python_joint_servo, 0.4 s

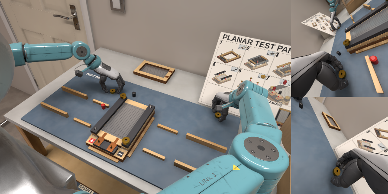R joints 90 37 -92 47 107 -46 -29, 690 -310 24, 0 0 -100, 86 52 0, 35, tips 15 21 124, 24 72 125, 6 72 125. L joints 91 34 -93 71 103 -47 -30, 615 146 24, 0 0 -100, -51 86 0, 36, tips 15 -22 124, 24 -72 125, 7 -72 125. Torso joints 268. Base. Camera 64 -313 614, 66 35 -67, 47 -88 0
right.servo_j([1.578, 0.638, -1.601, 0.814, 1.864, -0.807, -0.506])
right.gripper.move(0.035)
right.move_thumb(0.015, 0.021, 0.124)
right.move_index(0.024, 0.072, 0.125)
right.move_middle(0.006, 0.072, 0.125)
left.servo_j([1.582, 0.601, -1.618, 1.247, 1.802, -0.819, -0.520])
left.gripper.move(0.036)
left.move_thumb(0.015, -0.022, 0.124)
left.move_index(0.024, -0.072, 0.125)
left.move_middle(0.007, -0.072, 0.125)
torso.move(0.268)
base.move(0.000, 0.000, 0.000)

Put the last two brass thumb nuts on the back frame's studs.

right.servo_j([1.577, 0.635, -1.601, 0.809, 1.865, -0.809, -0.509])
right.gripper.move(0.023)
right.move_thumb(0.015, 0.029, 0.124)
right.move_index(0.024, 0.066, 0.125)
right.move_middle(0.006, 0.066, 0.125)
left.servo_j([1.581, 0.598, -1.619, 1.243, 1.802, -0.820, -0.521])
left.gripper.move(0.004)
left.move_thumb(0.015, -0.033, 0.124)
left.move_index(0.024, -0.062, 0.125)
left.move_middle(0.006, -0.062, 0.125)
